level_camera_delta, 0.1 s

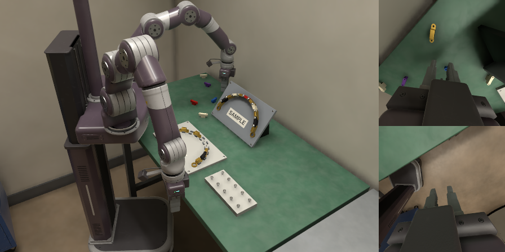R -45 800 688, 0 100 0, 26 0 -96, 26. L 187 828 1486, -2 100 0, -32 -1 -95, 27. Base. Camera 1753, 0 59 81, 100 -1 0

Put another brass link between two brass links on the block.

R500500500 L542506513501501499500 B500500500
